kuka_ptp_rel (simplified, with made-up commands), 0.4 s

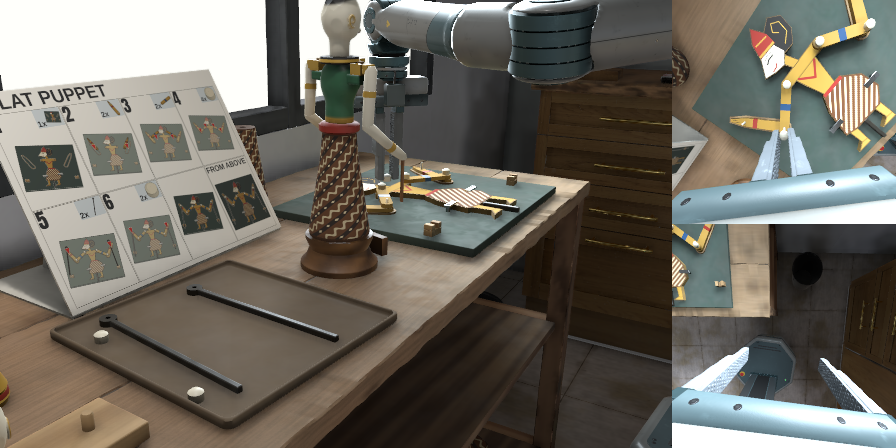R joints 107 33 -79 129 -67 96 -82, 416 -112 286, 0 0 -100, 0 -100 0, 128. L joints 76 56 -73 80 82 -94 -14, 653 482 89, -1 0 -100, -59 -81 1, 15. Torso joints 618. Base. Camera -30 1415 365, 62 -72 -31, -76 -65 0

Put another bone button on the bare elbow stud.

L: PTP_REL {A1 -0.21, A2 -0.07, A3 -0.02, A4 -0.13, A5 -0.10, A6 0.22, A7 -0.07}
L: GRIP(0.0)
